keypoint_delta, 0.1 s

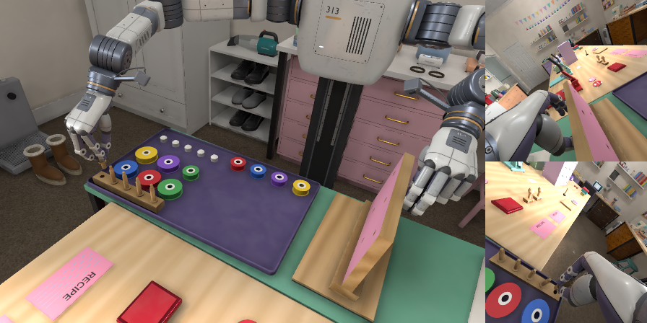R -301 442 585, 4 100 -2, -48 0 -88, 0, tips 15 37 124, 24 48 125, 6 55 125, -10 40 65, -21 39 59. L 317 373 401, -26 95 -18, 45 29 85, 46, tips 15 -16 124, 24 -77 126, 7 -77 125, -10 -40 66, -21 -39 59. Base. Camera 535, 3 60 80, 100 -6 0

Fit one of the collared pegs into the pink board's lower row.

R530494490533496488532497489t502510497i499498500m500496498r500500497l501500497 L500500500498499496502501504t500501500i500500500m500500500r500500500l500500499 B500500500
